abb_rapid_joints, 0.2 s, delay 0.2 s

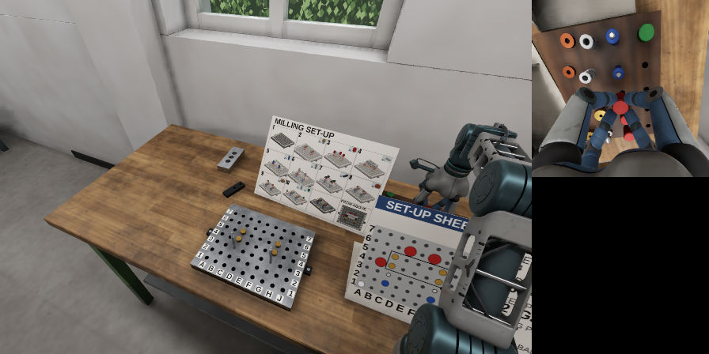R joints 14 -10 36 74 0 69 54, 686 -75 951, 1 0 -100, 53 -85 0, 24, tips 0 -21 158, 22 0 157, 0 23 158, -22 0 158. Torso joints 575. Base. Head 24 43. Camera 16 197 1553, 67 30 -68, 41 -91 0
MoveAbsJ [14.2,-10.1,36.0,74.2,0.2,69.4,53.8], vmax, fine, tool0;
g_MoveTo 24.3;
Set_thumb [0.0,-20.8,157.9];
Set_index [21.5,0.0,157.0];
Set_middle [0.0,22.5,158.1];
Set_ring [-22.2,0.0,157.6];
Set_torso [575.4];
Set_base [0.0,0.0,0.0];
Set_head [24.1,43.0];

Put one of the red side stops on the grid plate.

MoveAbsJ [13.4,-14.0,19.4,87.8,-1.7,71.1,52.2], vmax, fine, tool0;
g_MoveTo 9.5;
Set_thumb [0.0,-7.3,151.4];
Set_index [5.0,0.0,149.0];
Set_middle [0.0,2.0,148.1];
Set_ring [-3.7,0.0,148.6];
Set_base [-0.1,0.0,0.0];
Set_head [24.0,43.0];
